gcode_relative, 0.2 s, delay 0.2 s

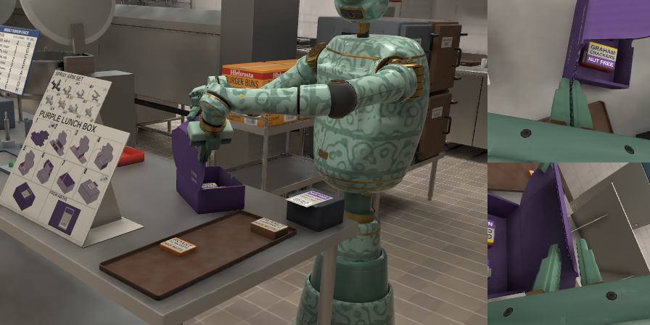R 570 -58 1134, 58 73 -36, 50 2 87, 21. L 601 159 1080, 1 -55 -83, -100 -4 2, 1. Base. Camera 1016 1577 1498, -34 -90 -28, -94 34 4

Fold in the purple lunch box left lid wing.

T1 G91 G1 X-12.6 Y-16.6 Z8.9 A0.0 B0.8 C0.0 S30.4
T2 G91 G1 X0.0 Y0.0 Z0.0 A0.0 B0.0 C0.0 S0.3
